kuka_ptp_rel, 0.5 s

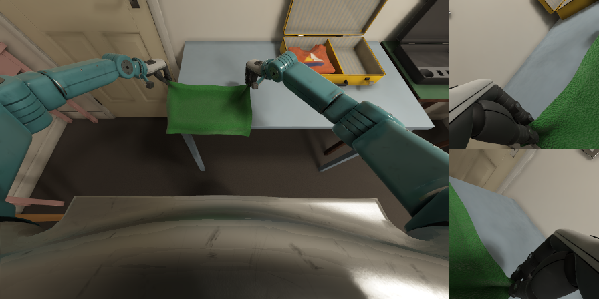R joints 62 19 -61 61 42 -38 16, 681 -103 61, 19 9 -98, 89 41 21, 0, tips 15 36 126, 21 50 126, 5 45 124. L joints 78 38 -94 58 93 -19 -9, 681 261 62, 20 -9 -98, -89 41 -22, 0, tips 16 -40 126, 23 -53 127, 4 -48 126. Torso joints 302. Base. Head 1 66. Camera 130 0 553, 41 0 -91, 1 -100 0

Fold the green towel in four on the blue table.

R: PTP_REL {A1 -0.05, A2 -0.18, A3 0.11, A4 -0.58, A5 -0.01, A6 0.96, A7 -0.33}
L: PTP_REL {A1 -0.33, A2 -0.31, A3 0.48, A4 -0.63, A5 0.38, A6 0.36, A7 -0.94}
L: GRIP(0.2)
